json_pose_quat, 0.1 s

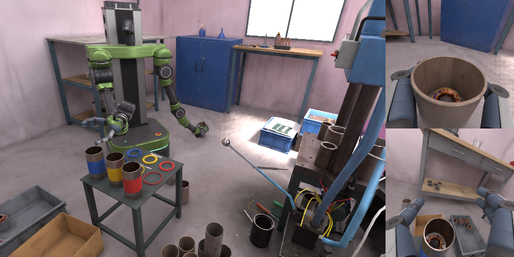R 682 -392 642, 27 -96 -5, -88 -27 40, 100, tips 0 -59 145, 12 58 146, -12 58 146. L -82 715 121, -94 34 -7, 34 94 0, 42, tips 0 31 143, 12 -27 144, -12 -29 144. Base. Camera 1654 -459 1119, -76 47 -45, 51 86 4
{"right": {"position": [0.682, -0.392, 0.642], "rotation": [0.519, 0.656, -0.311, 0.452], "gripper": 0.100, "thumb": [0.000, -0.059, 0.145], "index": [0.012, 0.058, 0.146], "middle": [-0.012, 0.058, 0.146]}, "left": {"position": [-0.082, 0.715, 0.121], "rotation": [0.670, -0.127, -0.721, -0.120], "gripper": 0.042, "thumb": [0.000, 0.031, 0.143], "index": [0.012, -0.027, 0.144], "middle": [-0.012, -0.029, 0.144]}, "base": [0.000, 0.000, 0.000]}

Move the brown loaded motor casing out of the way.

{"right": {"rotation": [0.518, 0.657, -0.312, 0.451]}, "left": {"position": [-0.080, 0.712, 0.117], "rotation": [0.666, -0.129, -0.725, -0.118], "gripper": 0.081, "thumb": [0.000, 0.056, 0.144], "index": [0.012, -0.054, 0.146], "middle": [-0.012, -0.055, 0.145]}, "base": [0.000, 0.000, -0.001]}
